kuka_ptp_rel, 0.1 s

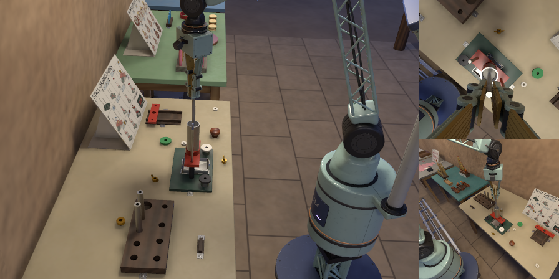R joints 25 14 106 0 60 -45, 602 -268 377, 0 1 -100, 34 -94 -1, 11. Torso joints 26. Base. Camera 932 1166 1185, -22 -79 -57, -97 24 4

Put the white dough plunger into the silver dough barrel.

PTP_REL {A1 0.00, A2 0.58, A3 1.00, A4 0.01, A5 -1.58, A6 -0.01}
GRIP(0.0)
